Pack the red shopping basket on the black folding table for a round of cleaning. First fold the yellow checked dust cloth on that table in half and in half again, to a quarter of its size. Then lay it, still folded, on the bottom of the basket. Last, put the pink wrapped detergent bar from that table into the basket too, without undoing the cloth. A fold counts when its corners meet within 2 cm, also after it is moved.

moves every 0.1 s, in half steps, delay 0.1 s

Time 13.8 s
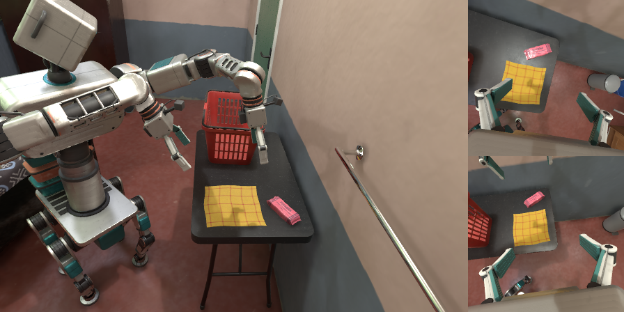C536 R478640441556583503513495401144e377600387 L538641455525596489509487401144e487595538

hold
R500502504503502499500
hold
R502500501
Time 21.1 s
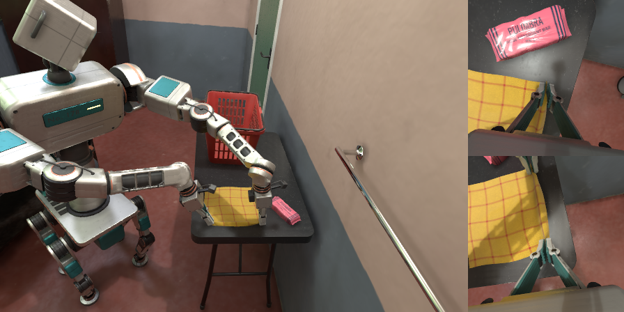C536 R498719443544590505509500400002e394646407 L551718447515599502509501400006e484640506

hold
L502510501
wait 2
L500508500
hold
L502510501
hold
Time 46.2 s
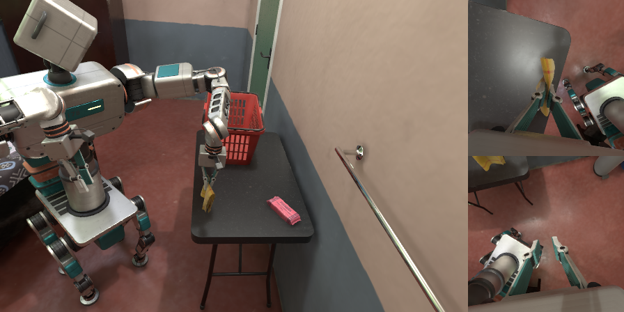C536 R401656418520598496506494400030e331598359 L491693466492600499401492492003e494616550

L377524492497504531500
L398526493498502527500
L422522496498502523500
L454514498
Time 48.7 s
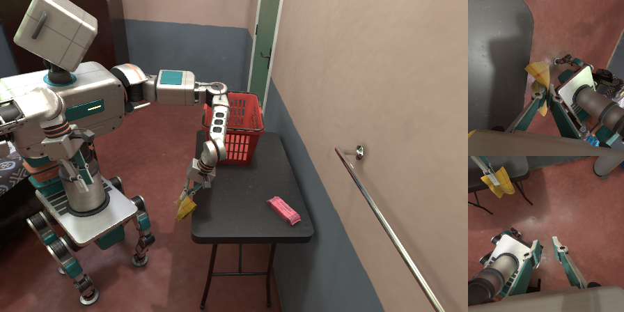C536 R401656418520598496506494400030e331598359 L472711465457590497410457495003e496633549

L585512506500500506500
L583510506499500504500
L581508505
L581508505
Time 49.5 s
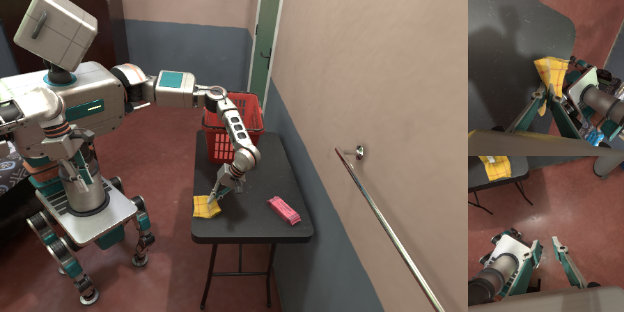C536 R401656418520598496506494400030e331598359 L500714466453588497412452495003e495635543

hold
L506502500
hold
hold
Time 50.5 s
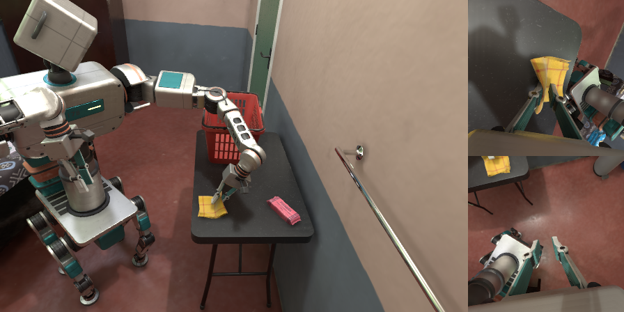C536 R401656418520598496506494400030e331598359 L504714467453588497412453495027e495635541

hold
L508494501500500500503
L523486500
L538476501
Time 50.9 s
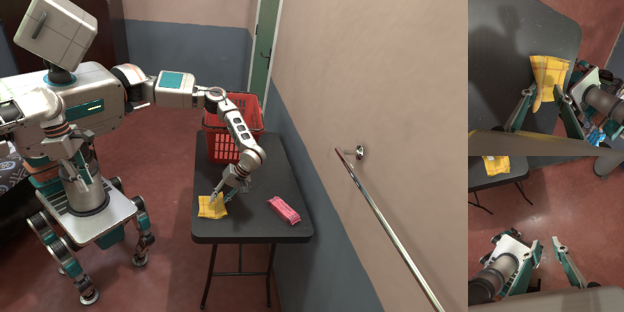C536 R401656418520598496506494400030e331598359 L504714467453588497412453495038e495635541

L547470501
L552462503
L557454502
L550450504502500494503
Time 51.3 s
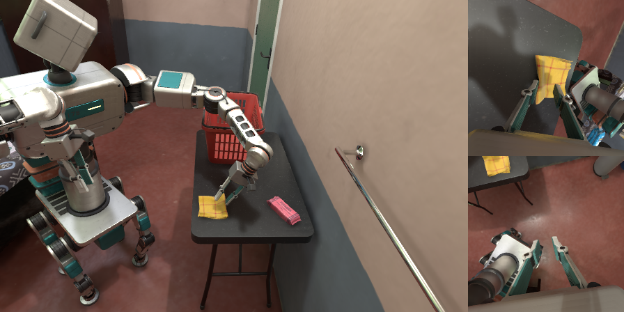C536 R401656418520598496506494400030e331598359 L511710467453588497412453495038e495633537

L533456502502500488500
L513464500502500477500
L496474500504500467500
L483480500504500461497e504452557
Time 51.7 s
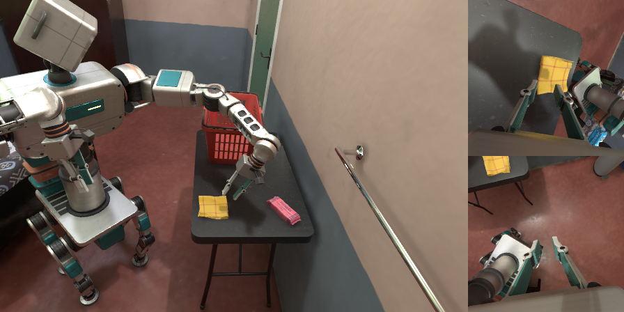C536 R401656418520598496506494400030e331598359 L518702467458591497409458495041e494628535

L475482497503500458500
L471484498503500458500
L469486497502500460500
L474486496501500464500
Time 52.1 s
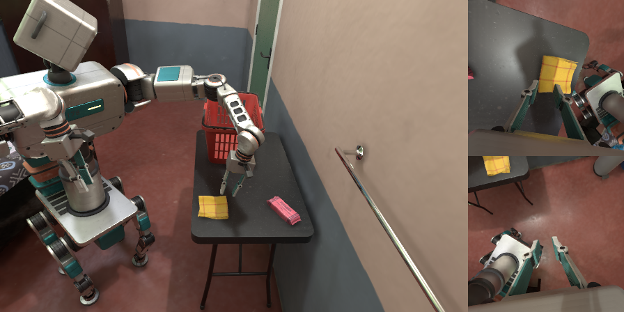C536 R401656418520598496506494400030e331597359 L514699467481598499402481494038e495621545

L480488497502500473500
L485492499501500481500
hold
hold
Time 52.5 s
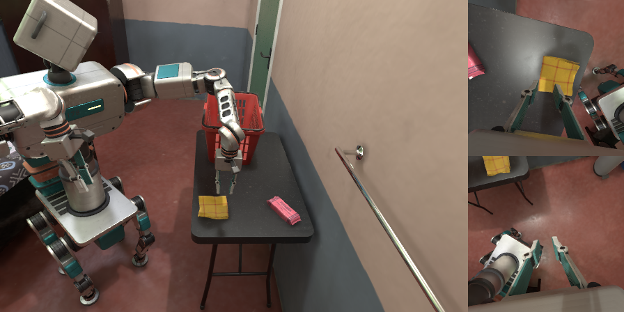C536 R401656418520598496506494400030e331597359 L510697467499600500400499494038e494617548

hold
hold
L500512500
L501536498
L499562497502498501500
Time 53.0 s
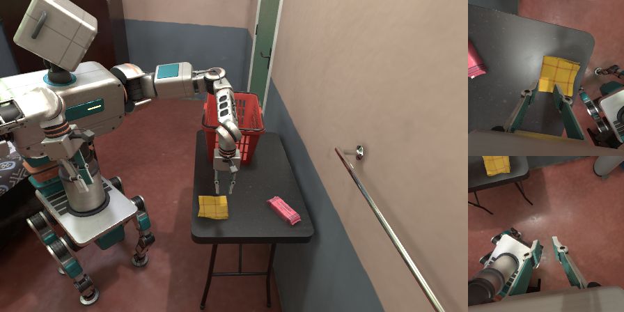C536 R401656418520598496506494400030e331597359 L510697467501600500400501494038e494617549

L500578496
L500580496500496500500
L501576496
L501562498
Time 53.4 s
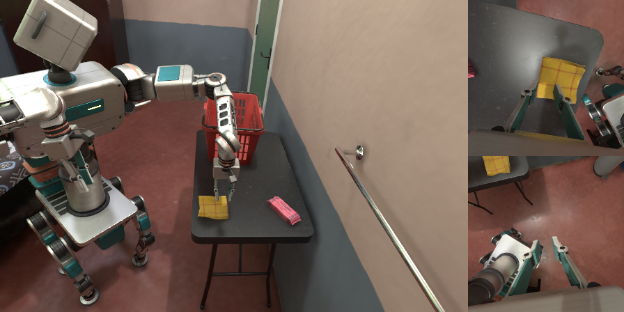C536 R401656418520598496506494400030e331598359 L510709466500600501400500493038e495623546

L501542498
L501524498
L500514500
L500512500
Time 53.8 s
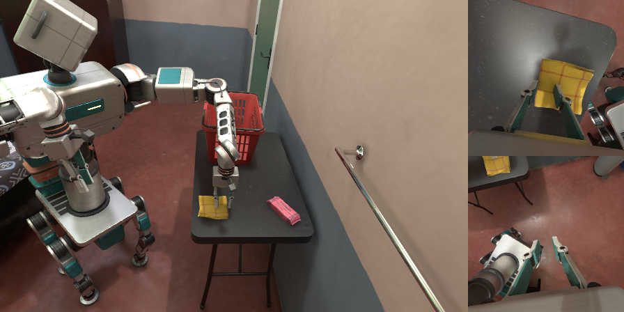C536 R401656418520598496506494400030e331597359 L510717466500600501400500492038e495627545

L500514500
L500514500
L499514502
hold
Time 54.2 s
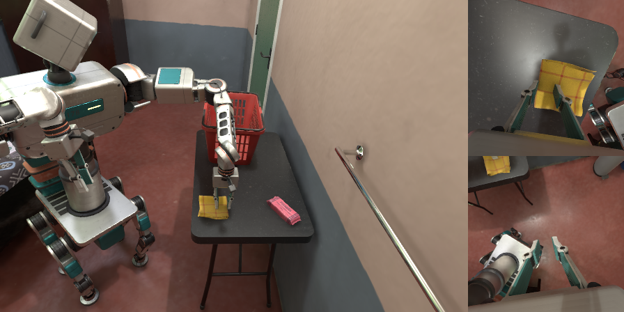C536 R401656418520598496506494400030e331597359 L510718466500600500400500492038e495628545

hold
hold
hold
L502512501501500498492
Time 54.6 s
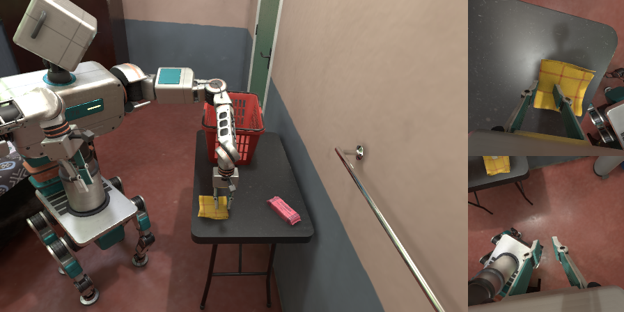C536 R401657418520598496506494400030e331598359 L510718466499600500400499492037e495628545

hold
L502510501
hold
hold
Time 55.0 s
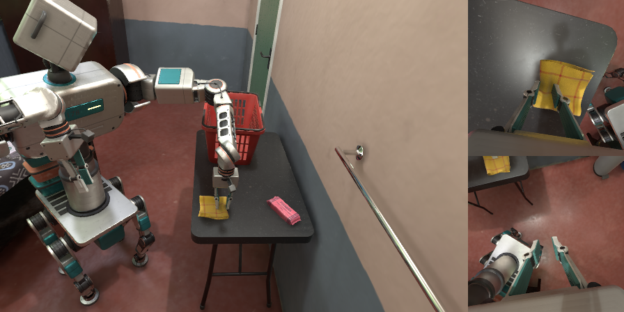C536 R401656418520598496506494400030e331598359 L510718465499600500400499492030e495628545

L501510503
L501510503501500498494
hold
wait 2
L501510503500500500494
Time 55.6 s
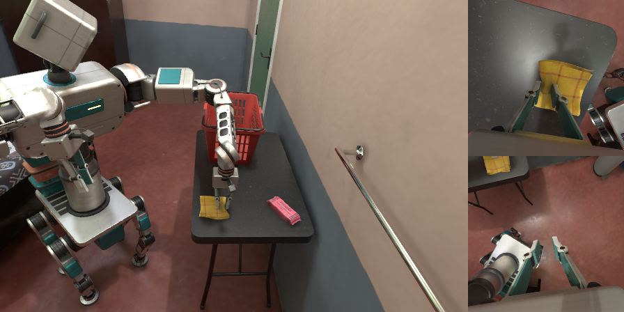C536 R401656418520598496506494400030e331598359 L510718465499600500400499492025e495628545

hold
L501510503
hold
L501512503503500499494
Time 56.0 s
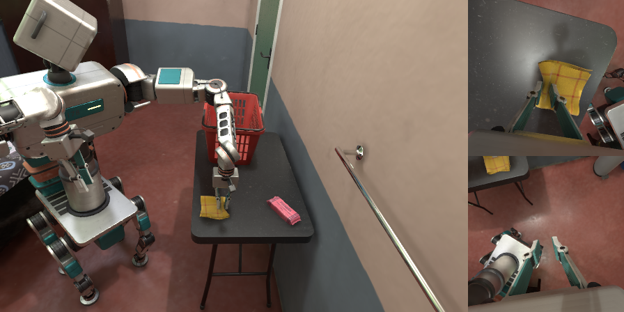C536 R401656418520598496506494400030e331597359 L510718465499600500400499492019e495628545

hold
hold
hold
L503512503500500500493
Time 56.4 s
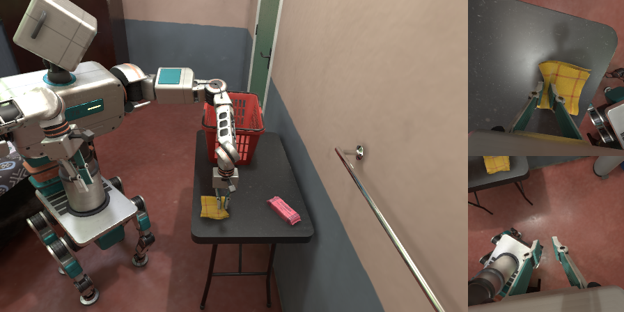C536 R401656418520598496506494400030e331597359 L510718465499600500400499492014e495628545

L503510503500500500493
hold
L501510503
hold
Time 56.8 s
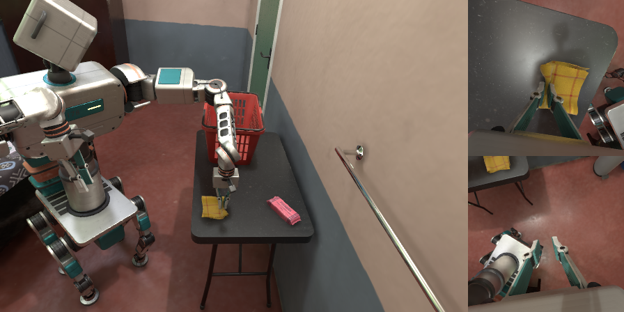C536 R401656418520598496506494400030e331598359 L510718465499600500400499492008e495628545

L501512503
hold
hold
hold
hold
L501510503
hold
hold
L501512503
hold
hold
L501510503
hold
L501512503
hold
hold
L501510503
hold
L501512503
hold
hold
hold
L501510503
hold
L501512503
hold
hold
L501510503
hold
L501512503
hold
hold
hold
L501510503
hold
L501512503
hold
hold
L501510503
hold
L501512503
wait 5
L501510503
hold
hold
R500494500 L501504503501500498500
R500480500e496488505 L502486501e495490502
R499460502499500497500e490472509 L504464500499500497500e488474504
R499442502e485456516 L503440499499500497500e482458504
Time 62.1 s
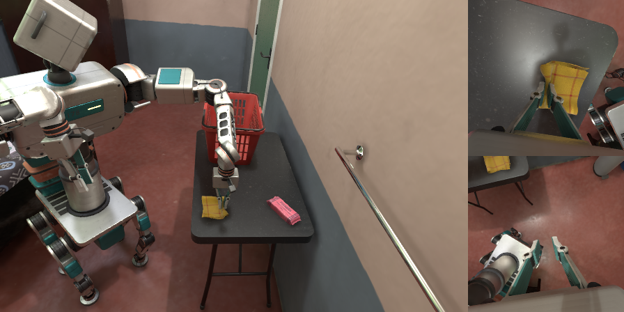C536 R401655418520598496506494400030e331597359 L510718466500600500400500492007e495628545

R497432503e485446518 L500430500e480448503
R499440502e487450517 L497440501e481450499
R503454499e491456514 L500456500e482456496
R503456497e491456512 L500458500e484456496
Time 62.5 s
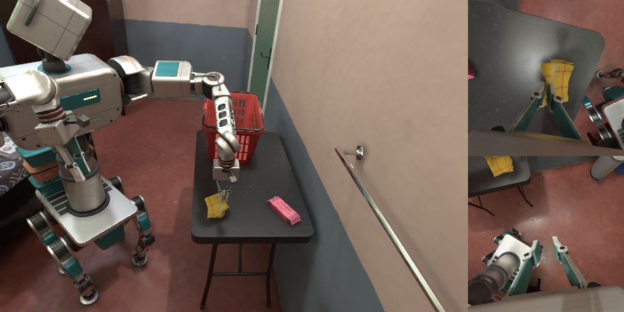C536 R400644419522597495506493400030e328589362 L510707465501600499400501492006e492620546

R500456500e492456510 L499458502e484458496
R498452499e492452510 L497454501e485454494
R501454498501500503500e495452509 L499458502502500501500e487454495
R501460496e496458505 L499464502e489458494
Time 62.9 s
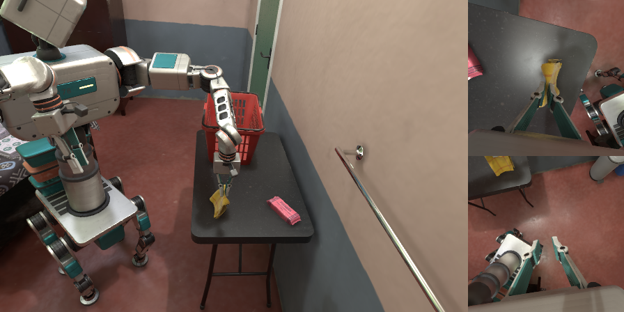C536 R401637419522598495506494400030e326581363 L510699465501600500400501492006e489613545

R501474498e499468502 L499478504e491470495
hold
hold
L500502500
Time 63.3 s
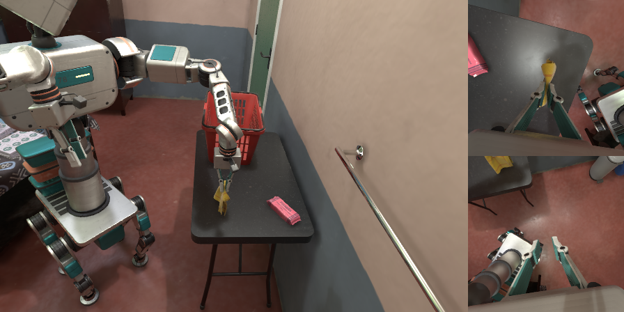C536 R401631418520598496506494400030e326575364 L510694466500600500400500492006e488607544

R503500499
hold
L498498499499500502500
hold
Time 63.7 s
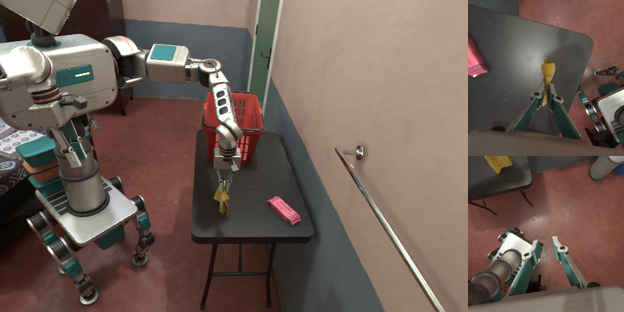C536 R401631418520598496506494400030e326575364 L510695466500600500400500492006e488607544

L500500500
hold
hold
hold
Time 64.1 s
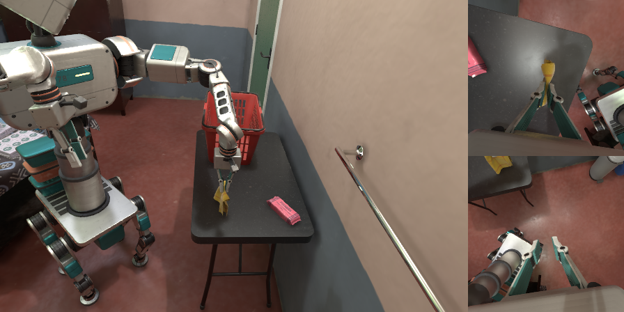C536 R401631418520598496506494400030e326575364 L510695466499600500400499492006e488607544

hold
hold
hold
hold
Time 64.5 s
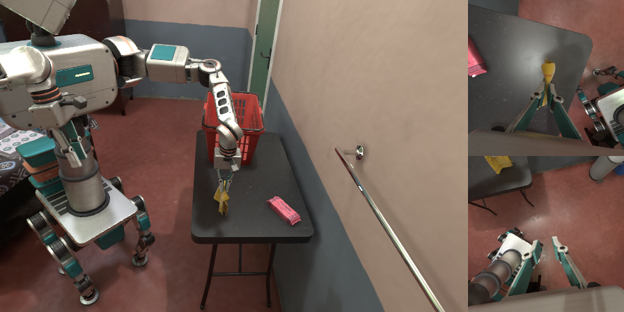C536 R401631418520598496506494400030e326575364 L510695466499600500400499492006e488607544

hold
hold
hold
hold
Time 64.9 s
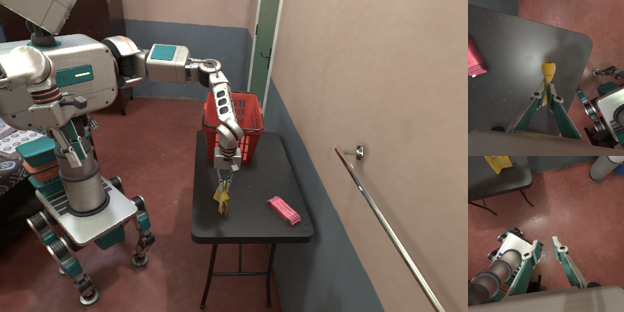C536 R401631418520598496506494400030e326575364 L510695466499600500400499492006e488607544

hold
hold
L500476504498494499500
L500448511498486499500
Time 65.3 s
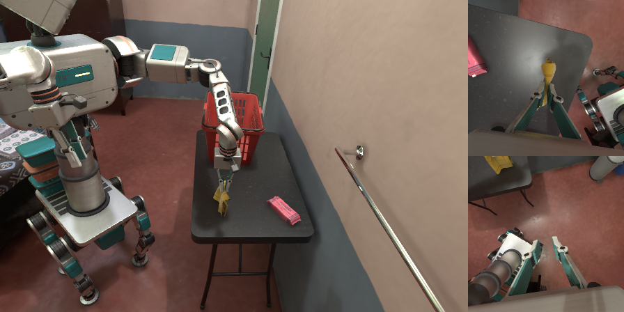C536 R401631418520598496506494400030e326575364 L510695466499600500400499492006e488607544

L500410517496476499500
L500386522494470500500
L501372526492466499500
L500366528492464499500
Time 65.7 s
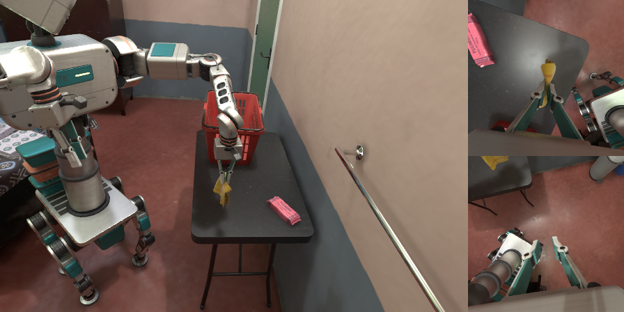C536 R401631418520598496506494400030e326575364 L510683468500600498402500481006e488601550

L499364530494462500500
L499364530494462500500
L501366537494462500500
L502372550494462500500
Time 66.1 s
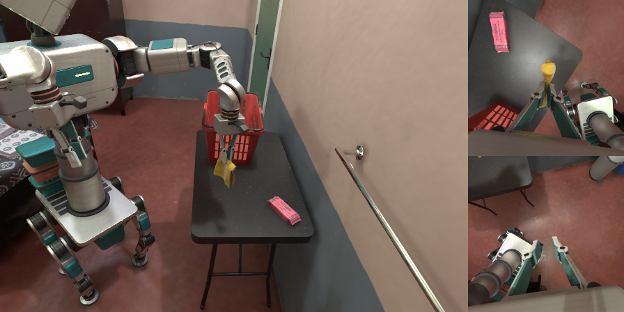C536 R401631418520598496506494400030e326575364 L510660473502600493408499460006e487591559

L502382567492462499500
L502394584492460499500
L502412601492460499500
L504432615494458500500
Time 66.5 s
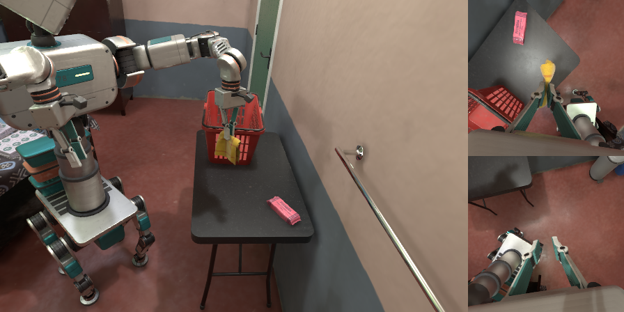C536 R401631418520598496506494400030e326575364 L511639483505599489420498441006e484584572

L503456627494460500500
L503476634494462500500
L503490638494466500500
L503498640496470500500
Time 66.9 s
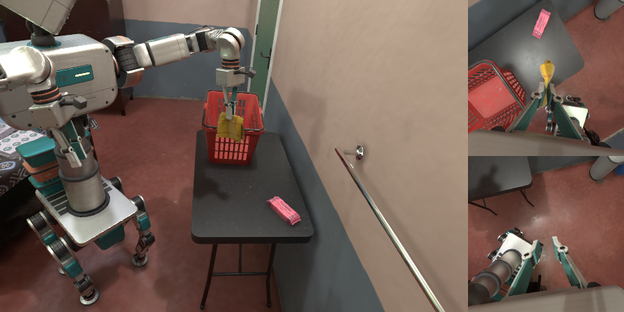C536 R401631418520598496506494400030e326575364 L511630504509599486436495424006e479585591

L503502640496470500500
L505504641496472500500
L505506641496470500500
L505506641496470500500
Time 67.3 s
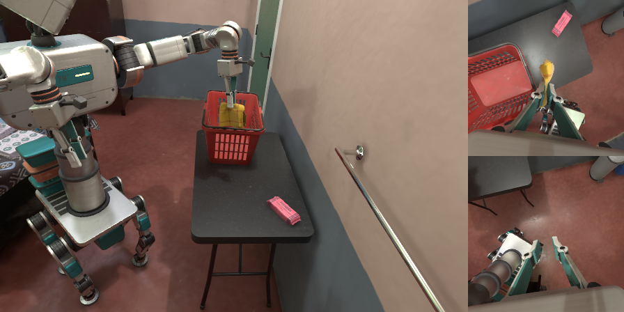C536 R401631418520598496506494400030e326575364 L512629527512598483450491414006e470594610

L505506641496470499500
L505504641496472499500
L505502641498472499500e437570553
L505502641497470501500e439562548
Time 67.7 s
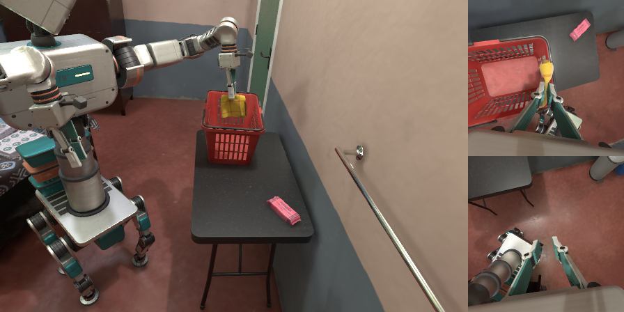C536 R401631418520598496506494400030e326575364 L513630551516597482466488407006e459606624

L505504641496470500500e436548544
L507504641496470500500e432528545
L505504641498472499500e424506548
L505502634498472499500e425494545
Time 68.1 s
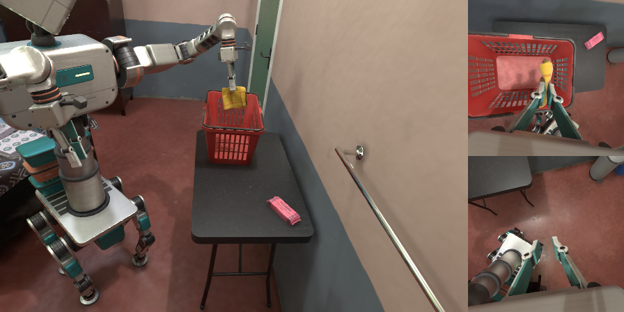C536 R401631418520598496506494400030e326575364 L513630574519596481482484403006e448615632

R500500500 L503502612498476499500e435486537
L504500587498482499500e451484527
L502500552
hold
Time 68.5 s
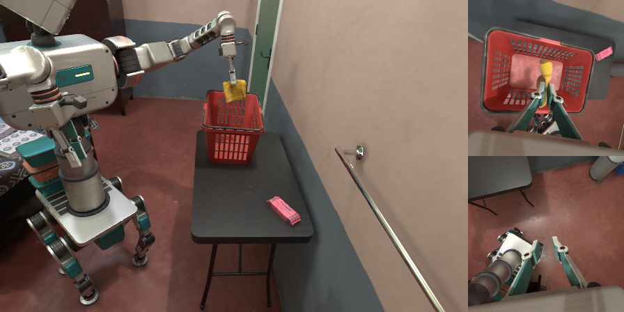C536 R401631418520598496506494400030e326575364 L514630594522596481496482402006e436614638

L500498506503498499500
hold
L500500500
hold
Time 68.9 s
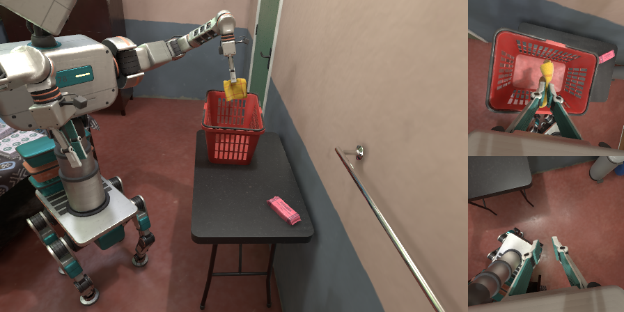C536 R401631418520598496506494400030e326575364 L514630597523596483498482402006e435613639

hold
hold
hold
hold
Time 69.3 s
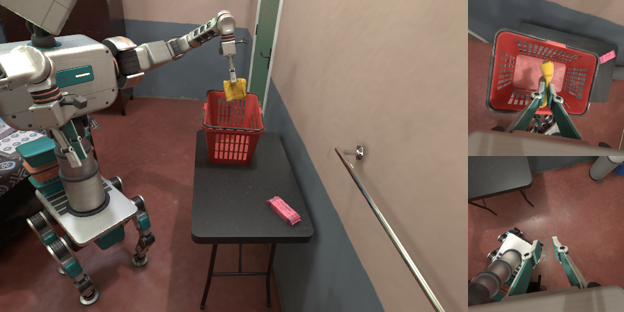C536 R401631418520598496506494400030e326575364 L514630597523596483498483402006e435613639

hold
hold
hold
hold
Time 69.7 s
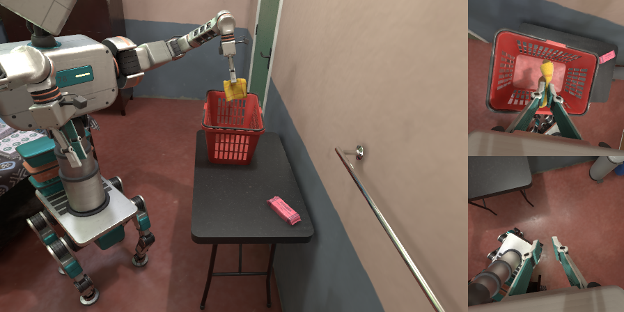C536 R401631418520598496506494400030e326575364 L514630597523596483498483402006e435613639

hold
L502522507506500502500
L501548515511500506500
L503582527518498509500
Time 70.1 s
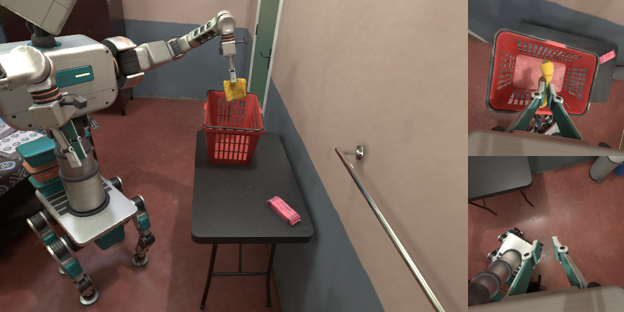C536 R401631418520598496506494400030e326575364 L514631597523596483498483401006e435613639

L503602533524498511500e488508504
L502616539527498512500e493510502
L502618539528498511500e498510499
L502620539528498511500e503508497
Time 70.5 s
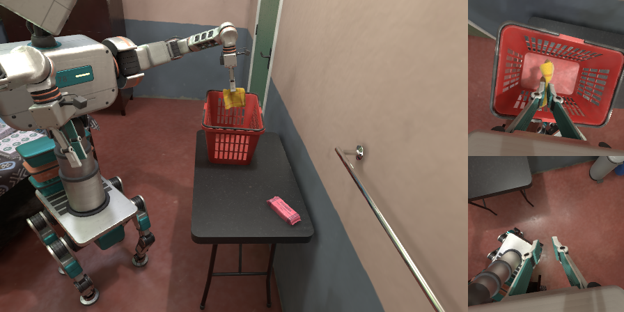C536 R401631418520598496506494400030e326575364 L515646602517598495500495400006e433614640

L502620539528498511500
L500620539529498513500
L502620539529498513500
L502618539529498513500e528498487
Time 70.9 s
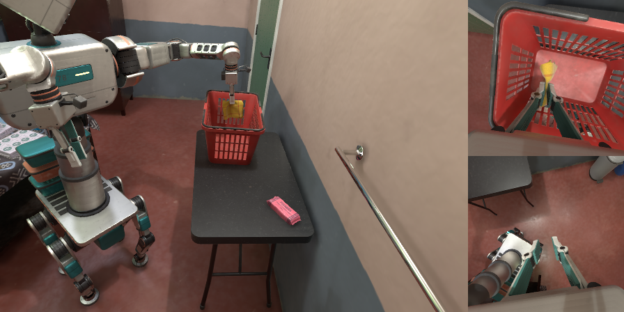C536 R401631418520598496506494400030e326575364 L515667609510599512501512401006e434614639

L503616537528498511500e534500483
L501606526524498509500e540502479
L502592505521500508500e543498476
L502568473
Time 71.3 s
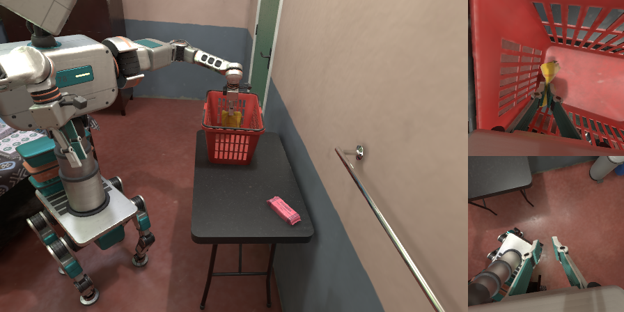C536 R401631418520598496506494400030e326575364 L516687615502596528501528404006e440614636

L502546445
L500530425500500500500
L501524419496500500500
L500524421
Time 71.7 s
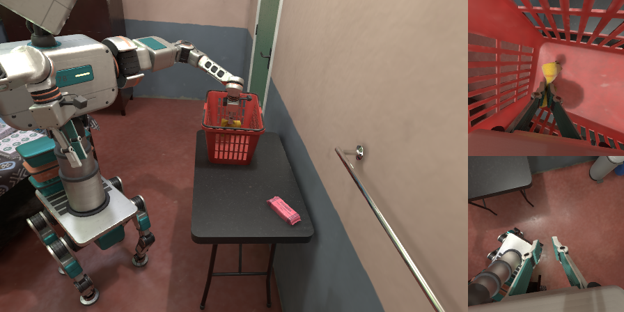C536 R401631418520598496506494400030e326575364 L516697608500594534500534406006e448613632

L500528425496500500500
L498530431496500499500
L499534435496500499500
L499536440496500500500
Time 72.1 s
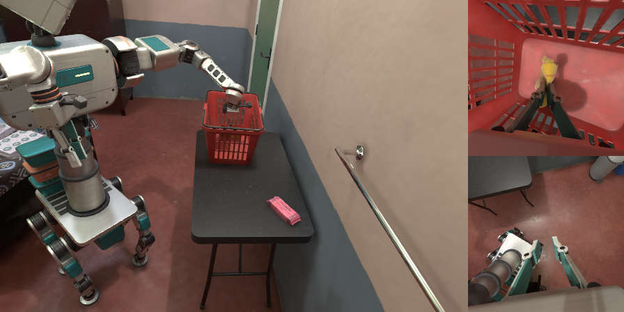C536 R401631418520598495506494400030e326575364 L516701595500595532500532405006e455611626

L500538442496500500500
L502538445496500500500
L502538445494500500500
L500536449
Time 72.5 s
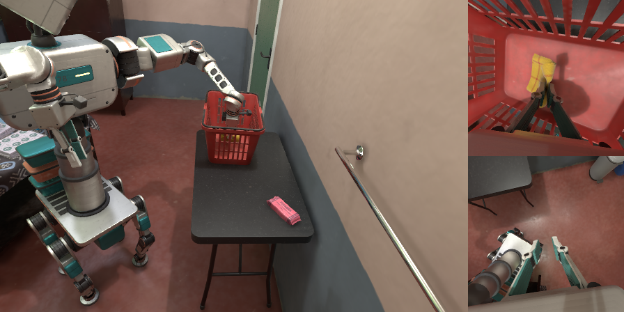C536 R401631418520598495506494400030e326575364 L516707585500595530500530405006e462610620

L500534455
L499522470
L500512483498500499500
hold
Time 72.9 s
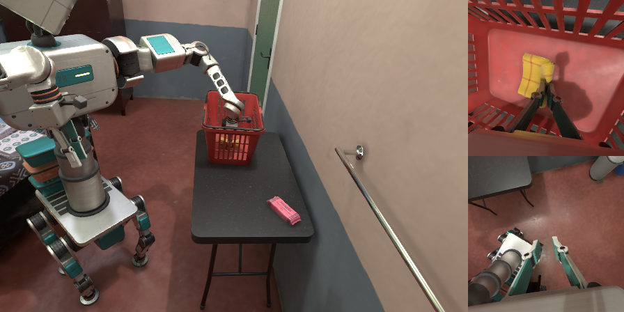C536 R401631418520598496506494400030e326575364 L516713577500596528500528404006e467609615

hold
hold
L501488498504500500500
L501478496511500500500
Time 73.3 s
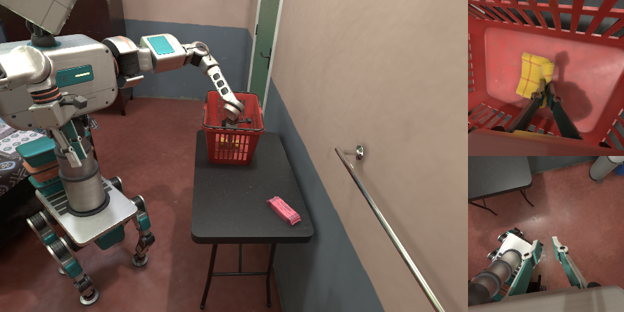C536 R401631418520598496506494400030e326575364 L516714576500596528500528404006e468609614

L501468492515500499500
L502468490517500500500
L499468491517498500500
L501472492515500501500
